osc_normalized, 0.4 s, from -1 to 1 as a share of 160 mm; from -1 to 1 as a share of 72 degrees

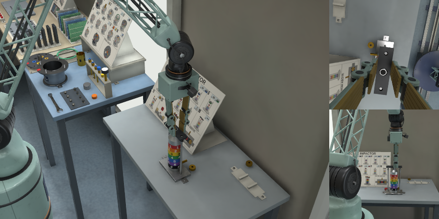R 625 -239 1083, 0 0 -100, -100 0 0, 31. Camera 6 -1200 2047, 40 68 -61, 86 -51 0

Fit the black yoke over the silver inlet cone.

[0.001, 0.000, -0.058, 0.000, 0.000, 0.000, 0.73]
